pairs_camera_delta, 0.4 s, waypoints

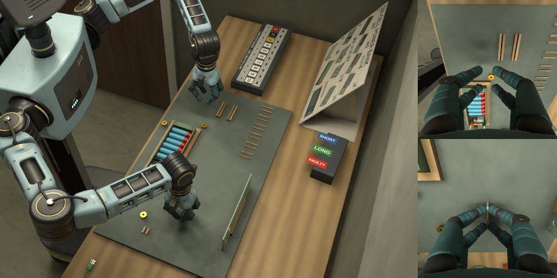R -76 208 1280, 0 60 80, 92 32 -24, 0, tips 19 -8 131, 19 9 131, -19 8 131, -19 -8 131. L -8 -142 1456, 0 60 80, 92 31 -23, 15, tips 19 16 131, 19 -16 131, -19 -16 131, -19 16 131. Base. Camera 1199, 0 -60 -80

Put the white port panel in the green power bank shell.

R: position x=-26 y=-47 z=-9 rotation rx=-1.6 ry=+13.8 rz=+21.0 grip=-1 thumb thumb_x=+0 thumb_y=+13 thumb_z=-5 index index_x=+0 index_y=-19 index_z=-9 middle middle_x=+0 middle_y=-15 middle_z=-9 ring ring_x=+0 ring_y=+15 ring_z=-9 | L: position x=-1 y=+0 z=-1 grip=-1 index index_x=+0 index_y=+0 index_z=+0 middle middle_x=+0 middle_y=+0 middle_z=+0 ring ring_x=+0 ring_y=+0 ring_z=+0
